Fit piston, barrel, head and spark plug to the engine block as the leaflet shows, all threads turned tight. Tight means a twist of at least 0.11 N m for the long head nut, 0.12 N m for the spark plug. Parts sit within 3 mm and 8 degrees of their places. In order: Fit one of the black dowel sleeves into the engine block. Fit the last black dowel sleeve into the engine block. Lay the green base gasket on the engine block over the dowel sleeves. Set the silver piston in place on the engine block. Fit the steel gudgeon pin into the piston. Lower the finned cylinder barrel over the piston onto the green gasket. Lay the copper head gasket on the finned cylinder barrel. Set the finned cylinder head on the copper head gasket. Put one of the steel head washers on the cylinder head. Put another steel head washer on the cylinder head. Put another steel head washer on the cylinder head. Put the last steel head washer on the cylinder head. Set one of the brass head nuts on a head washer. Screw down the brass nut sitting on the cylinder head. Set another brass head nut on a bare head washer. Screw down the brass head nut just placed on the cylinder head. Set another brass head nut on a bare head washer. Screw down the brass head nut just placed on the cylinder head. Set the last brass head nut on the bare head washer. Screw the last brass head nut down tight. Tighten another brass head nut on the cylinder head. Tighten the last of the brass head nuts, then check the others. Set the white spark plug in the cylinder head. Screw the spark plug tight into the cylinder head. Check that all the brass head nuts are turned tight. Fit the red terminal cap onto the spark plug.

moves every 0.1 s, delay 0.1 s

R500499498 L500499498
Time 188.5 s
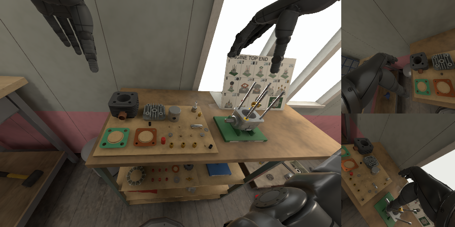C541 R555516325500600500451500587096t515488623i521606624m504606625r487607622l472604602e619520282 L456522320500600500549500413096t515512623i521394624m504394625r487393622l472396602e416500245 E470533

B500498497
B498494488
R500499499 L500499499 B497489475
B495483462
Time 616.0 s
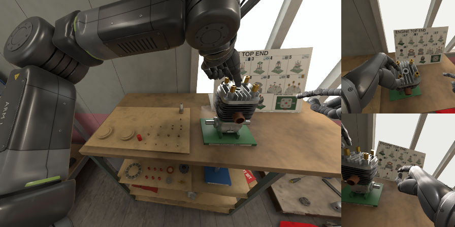C539 R592555306468582547530462587000t533578594i529610621m505540564r490538559l478537555e624519187 L545534327557582503505500400014t515474624i515433625m506457575r490460566l478461560e441507311 E525530

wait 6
L498505499e498499499
L498510499
L498513499
L499512499
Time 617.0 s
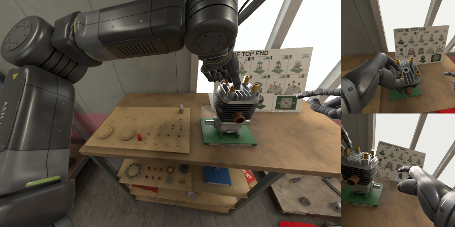C539 R592555306468582547530462587000t533578594i529610621m505540564r490538559l478537555e624519187 L545537327557582503505500400014t515474625i515433625m506457575r490460566l478461560e440507311 E525530

L499508500
hold
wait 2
Lt500494500i500505500
hold
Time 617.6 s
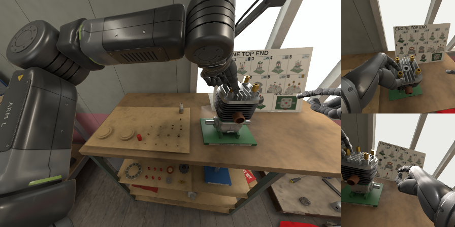C539 R591555306468582547530462587000t533578594i529610621m505540564r490538559l478537555e624519187 L545540327557582503505500400014t515474625i515433625m506457575r490460566l478461560e440508311 E525530

Lt500494500i500505500
Lt500495500i500505500
Lt500495500i500505500
Lt500500499i501506500
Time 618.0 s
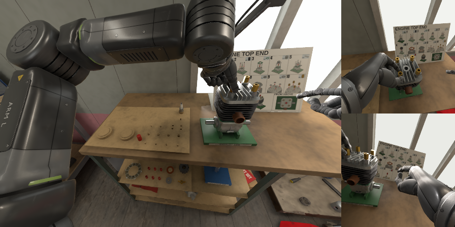C539 R592555306468582547530462587000t533578594i529610621m505540564r490538559l478537555e624519187 L545540327557582503505500400005t515468625i515438626m506457574r490460566l478461560e440508311 E525530

Lt500501499
Lt501487496i502511496m500500499r500500499l501500499
Lt503474491i504521490m500500497r500500497l501500497
Lt504466486i505528485
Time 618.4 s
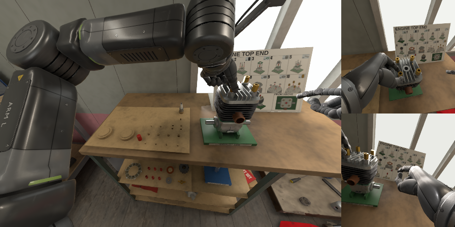C539 R592555306468582547530462587000t533578594i529610621m505540564r490538559l478537555e624519187 L545540327557582503505500400003t515468624i516443626m506457574r490460566l479461560e440508311 E525530

Lm500500497r500500497l501500497
Lt503469486i503528485m500500497r500500497
Lm500500497r500500497l500500498
Lt504469486m500500497r500500497l500500498
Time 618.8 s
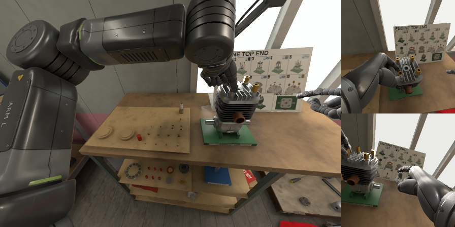C539 R592555306468582547530462587000t533578594i529610621m505540564r490538559l478537555e624519187 L545540327557582503505500400001t515465624i517443625m506456570r490460562l479461556e440508311 E525530

hold
L498499500500501499500m500500497r500499497l500499498
L498499500500504499500
L498498501500507500500m500500497l500499498
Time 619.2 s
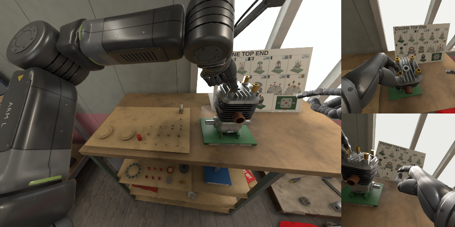C539 R592555306468582547530462587000t533578594i529610621m505540564r490538559l478537555e624519187 L545540327558582502504500400001t515465624i516443625m506456566r490459558l479460553e440508311 E525530

L498498501500510500500m500500497r500499498
L499498501500512500500
L498498501500511500500m500499498r499499499l500499499
L499498500500509500500
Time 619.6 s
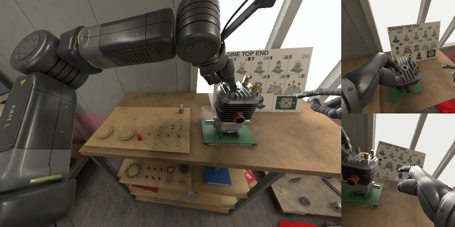C539 R591555306468582547530462587000t533578594i529610621m505540564r490538559l478537555e624519187 L545540327557582494490500400001t517466625i516443625m507456563r490458556l478459552e437511313 E525530

L499498500
L499498499500502499500i505527486r500499499
hold
hold
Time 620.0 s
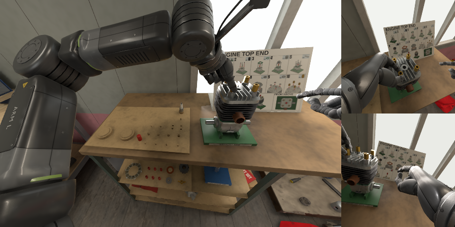C539 R591555306468582547530462587000t533578594i529610621m505540564r490538559l478537555e624519187 L545540327557582491485500401002t517466625i516443625m507455562r490458556l478458551e435513314 E525530

L499498499
hold
Lt501468485
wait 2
L500497499500504500500
L500497500500508500500
L499497500500510500500
L499498500500509499500t500468486i505528486
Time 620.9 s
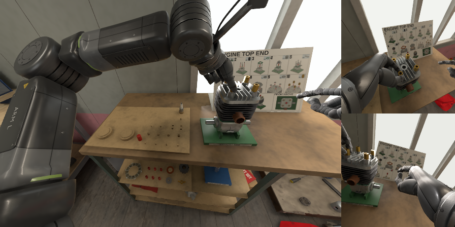C539 R591555306468582547530462587000t533578594i529610621m505540564r490538559l478537555e624519187 L545540327556582489480500402002t517466625i516443625m507455562r490457556l478458551e435514314 E525530

Le496502500
hold
hold
hold
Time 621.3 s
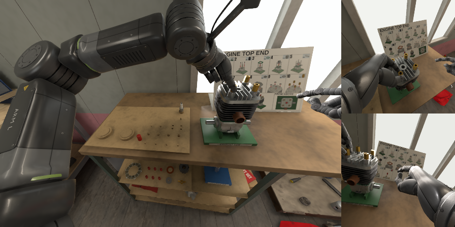C539 R591555305468582547530462587000t533578594i529610621m505540564r490538559l478537555e624519187 L545539327556582485473500404002t518466625i516443625m507455562r490457556l478458551e433515314 E525530

L499498499500504500500
L500498499500507500500
L500498500500509500500t499468485
L500498499500508500500
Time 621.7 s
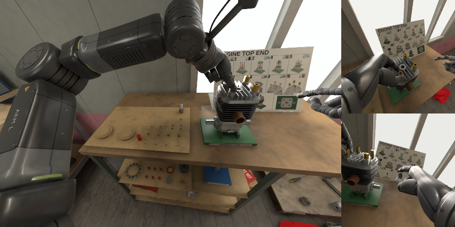C539 R591555305468582547530462587000t533578594i529610621m505540564r490538559l478537555e624519187 L545539327554582481466500406002t518466625i516443625m507455562r490457556l478458551e432517315 E525530

hold
hold
hold
L500498499500505500500
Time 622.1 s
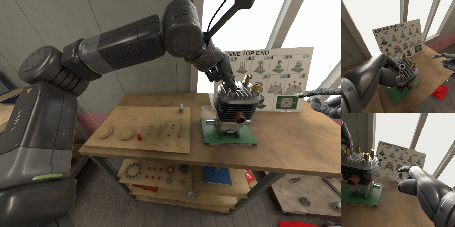C539 R591555305468582547530462587000t533578594i529610621m505540564r490538559l478537555e624519187 L545539327553582479463500407002t517466625i516443625m507455562r490457556l478458551e432518315 E525530

L500498499500508500500
L500498499500510500500t498468485
L500498499500508500500
L502499498500506499500t506475488i506528485
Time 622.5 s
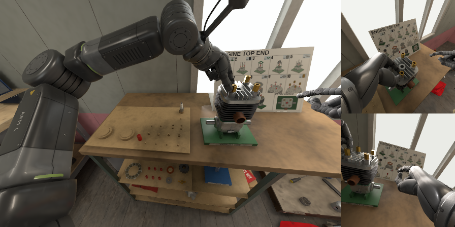C539 R592555305468583547530462587000t533578594i529610621m505540564r490538559l478537555e624519186 L544539327551582474453500412000t509456621i516446624m507455562r490457556l478458551e432520316 E525530

L503499496t509478490i505526486
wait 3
Lt504488495i502513494
Lt499500500i499500500
Lt500501500i500499500
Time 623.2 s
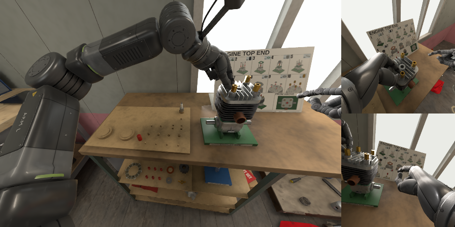C539 R591555305468583547530462587000t533578594i529610621m505540564r490538559l478537555e624519186 L544539328551582473452501413000t509457622i516446624m507455562r490457556l478458551e431521316 E525530

Lt501502500i500499500
Lt502503500i500500499
Lt502504500i500499499
Lt505514502i500492500m500501504r500500503l500501503
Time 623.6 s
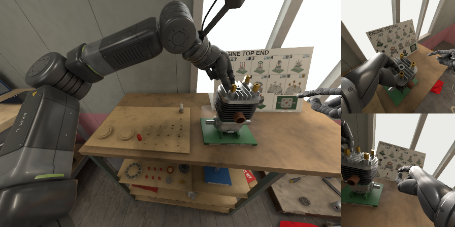C539 R591555305468582547530462587000t533578594i529610621m505540564r490538559l478537555e624519187 L545539327551582473451501413000t507458621i516442625m507455562r490457556l478458551e431521316 E525530

Lt508519503i499488500r500501503
Lt510519504i499490501m500501507r500502507l501502506
Lt504507502i499497501r500501504
Lt501499501m500500506r500500504l500500503
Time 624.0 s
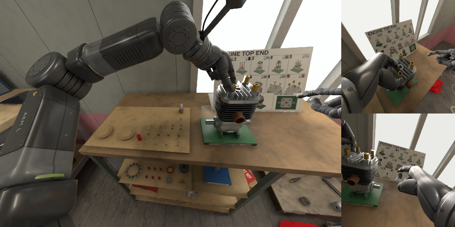C539 R591555306468582547530462587000t533578594i529610621m505540564r490538559l478537555e624519187 L545539327551582472451501413018t516477624i515431625m507457568r490459561l478460556e431521317 E525530

Lt499496500m500500502r500500502l500500502
Lm500500502r500500502
Lm500500502r500500502
Ll501500501
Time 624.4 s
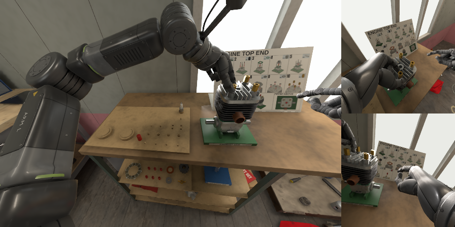C539 R591555306468582547530462587000t533578594i529610621m505540564r490538559l478537555e624519187 L545539327551582472451501413015t515474625i515432626m507457573r490459565l478461559e431521317 E525530

Lr500501501
L499492499r500501501
L499481499
L500473499500498501500e508485495
L502471501500494501500e510481493
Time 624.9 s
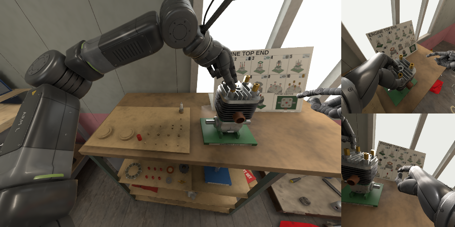C539 R591555306468582547530462587000t533578594i529610621m505540564r490538559l478537555e624519187 L545535327551582472451501413015t515474625i515432626m507457573r490460566l479461559e432520316 E525530

L506479504500489501500e513479492
L510492507500483501500e517481493
L512501509500478502500
L513504509500476502500
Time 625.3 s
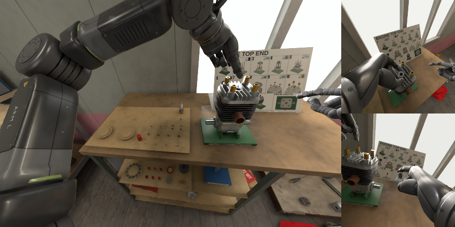C539 R592555306468582547530462587000t533578594i529610621m505540564r490538559l478537555e624519187 L549530330553583483471499404015t515474625i515432626m507457573r490460566l479461559e439511313 E525530

L514503509501475502500
L514503509501476502500
L514503509500476502500
L513504509500476502500e538486487
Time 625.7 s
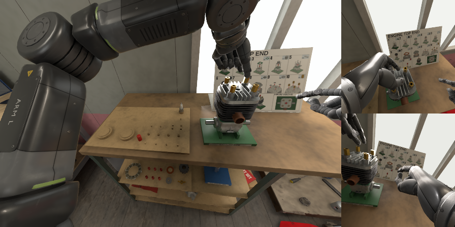C539 R592555306468582547530462587000t533578594i529610621m505540564r490538559l478537555e624519187 L555531335553585502505499400015t515474625i515432626m507457573r490460566l479461559e452505309 E525530

L513504509500477502500e540488485
L513503508501478502500
L511503508500481502500
L508501506500486502500
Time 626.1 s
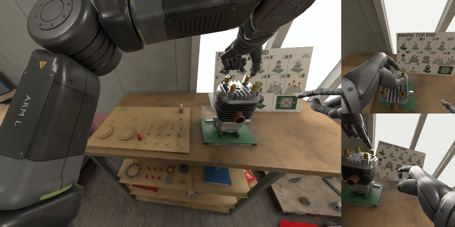C539 R591555306468582547530462587000t533578594i529610621m505540564r490538559l478537555e624519187 L560533339549586516532500405015t515474625i515432626m507457573r490460566l479461559e464501305 E525530

L503501504500491501500
hold
hold
L499499499
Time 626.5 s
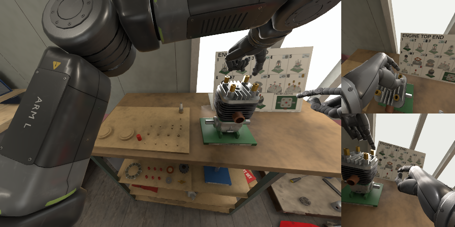C539 R591555306468582547530462587000t533578594i529610621m505540564r490538559l478537555e624518187 L561533340545587521542500409015t515474625i515432626m507457574r490460566l479461559e471501302 E525530

L499499499
hold
hold
hold
hold
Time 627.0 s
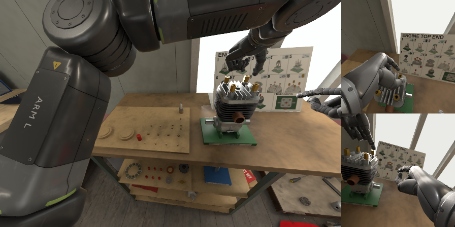C539 R591555306468582547530462587000t533578594i529610621m505540564r490538559l478537555e624519187 L561533340545587521542500409015t515474625i515432626m507457574r490460566l479461559e471501302 E525530

hold
L498499500
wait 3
L498505499500499500500
L499511500500498500500
L499514500500498500500
L499512500
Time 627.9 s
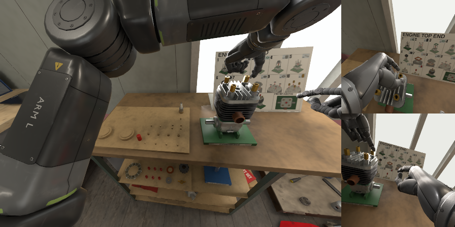C539 R591555306468582547530462587000t533578594i529610621m505540564r490538559l478537555e624519187 L562536341545587522543500410015t515474625i515432626m507457573r490460566l479461559e472502303 E525530

L498507499500499500500
hold
hold
hold
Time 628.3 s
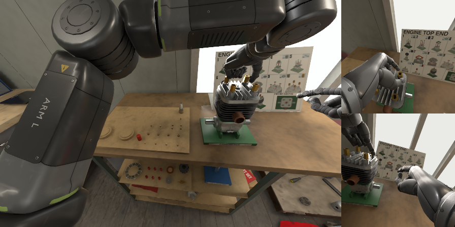C539 R591555306468582547530462587000t533578594i529610621m505540564r490538559l478537555e624519187 L561539340545587522545500410015t515474625i515432626m507457573r490460566l479461559e472503304 E525530

Lt500495500i501506500
hold
Lt500495500i500506500
Lt500495500i500506500
Lt499495500i500506500
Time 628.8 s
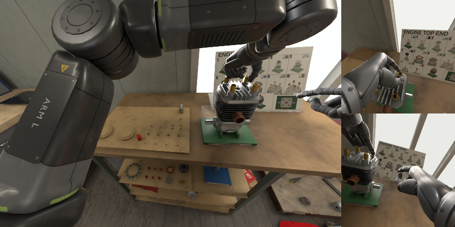C539 R591555306468582547530462587000t533578594i529610621m505540564r490538559l478537555e624519187 L561539340545587522544500410007t515469625i516438626m507457574r490460566l479461559e472503304 E525530

Lt500500499i501506500
L499499500t500498499i500503499
Lt501486496i502513495m500500499r500500499l500500499
Lt502474491i504522490m500500497r500500497l500500497
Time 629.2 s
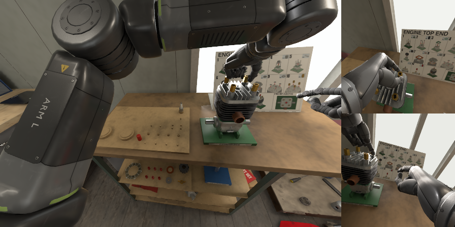C539 R591555306468582547530462587000t533578594i529610621m505540564r490538559l478537555e624519187 L561539341545587522545500410004t515469624i516442626m507457574r490460566l479461559e472503304 E525530

Lt504467486i506529485
Lm500500497r500500497l501500497
Lm500500497r500500497
Lm500500497r500500497l501499498
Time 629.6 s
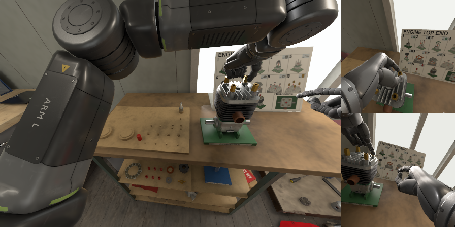C539 R591555306468582547530462587000t533578594i529610621m505540564r490538559l478537555e624519187 L562539340545587522545500410001t515466624i516443625m507457570r490460563l479461556e472503304 E525530

Lm500500497r500500497l500500498
hold
L498499500500501500500m500500497r500499497l500500498
L498499500500505500500
L498499501500509500500
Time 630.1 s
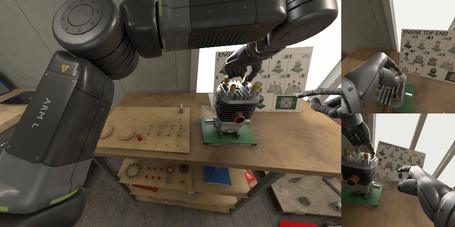C539 R591555306468582547530462587000t533578594i529610621m505540564r490538559l478537555e624519187 L562539341545587522544500410001t515466624i516443625m507456566r490460558l479460553e471503304 E525530

L498499501500515499500m500499498r499499499l500499499e483502508
L498499501500519499500
L498498501500521500500
L498498501500520500500m500499499r500499499l500499499
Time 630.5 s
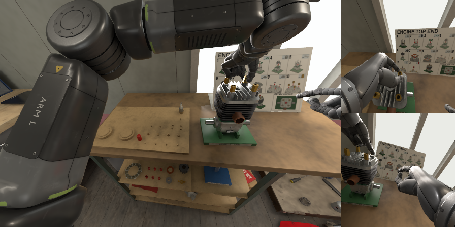C539 R591555306468582547530462587000t533578594i529610621m505540564r490538559l478537555e624519187 L562540341549587512524500403002t517466625i516443625m507456564r490459557l478459552e464505308 E525530

L499498501500517500500
L499498500500512499500
L499498499500506499500
L499498499
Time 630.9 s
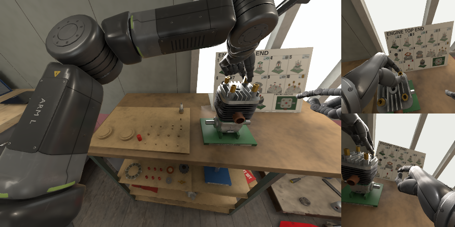C539 R591555306468582547530462587000t533578594i529610621m505540564r490538559l478537555e624519187 L562540341550587503504500400002t519467625i516444625m507455563r490458556l478458551e460508311 E525530

Lt499468485r500499500
hold
hold
L499498499500504500500
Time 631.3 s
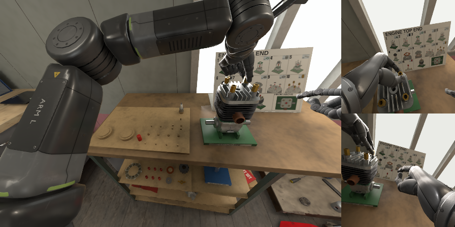C539 R591555306468582547530462587000t533578594i529610621m505540564r490538559l478537555e624519187 L562540341550587502503501400002t519466625i516444625m507455563r490457556l478458551e459508311 E525530

L499498500500508500500t498468486i506529485
L499498500500509500500
L499498499500507499500
L499498499500504499500
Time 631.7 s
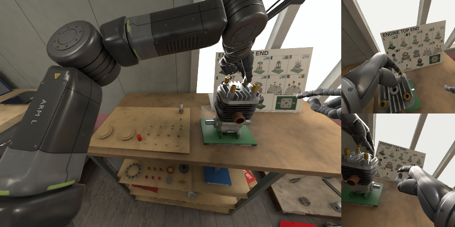C539 R591555306468582547530462587000t533578594i529610621m505540564r490538559l478537555e624519187 L562540341550587498495501400002t519467625i516444625m507455563r490457556l478458551e457509312 E525530

hold
L499498499499501500500
Lt497468486
L499498499500501500500
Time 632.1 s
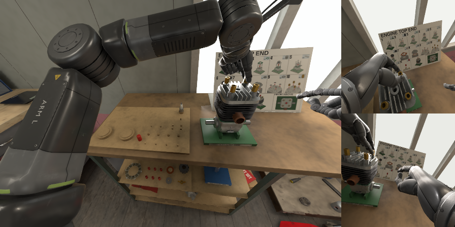C539 R591555306468582547530462587000t533578594i529610621m505540564r490538559l478537555e624519187 L562540341550587496492500400002t518466625i516444625m507455563r490457556l478458551e457510313 E525530

hold
L499498499500502500500
L499498499500505500500e497500500
L499498499500508500500
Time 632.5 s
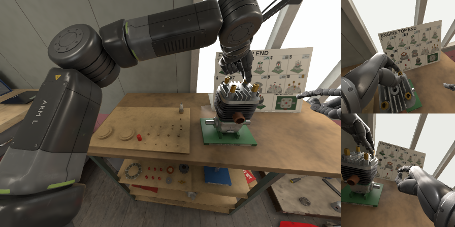C539 R591555306468582547530462587000t533578594i529610621m505540564r490538559l478537555e624519187 L562540341550587496491501400002t518466625i516443625m507455563r490457556l478458551e456510313 E525530

L499498500500511500500
L499498500500511499500
L499498499499509499500t497469485
L499498499500506500500
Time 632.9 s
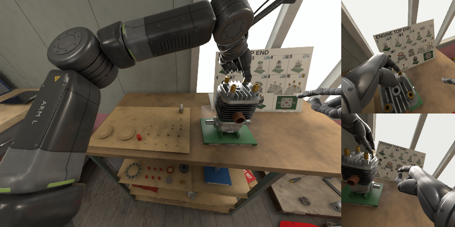C539 R591555305468582547530462587000t533578594i529610621m505540564r490538559l478537555e624519187 L562539341549587490478501403002t518466625i516443625m507455563r490457556l478458551e454512314 E525530

L499498499500503500500
hold
hold
Lt496469485i506530484
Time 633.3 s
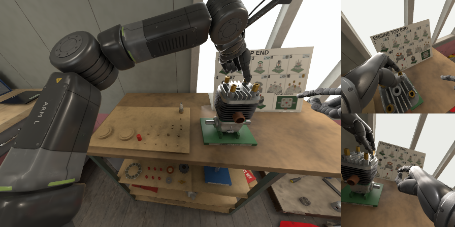C539 R591555305468582547530462587000t533578594i529610621m505540564r490538559l478537555e624519187 L562539341548587488475501403002t518466625i516443625m507455563r490457556l478458551e454513314 E525530

L498498499500502500500
L499498499500505500500
L499498499500509500500
L499498499500510500500
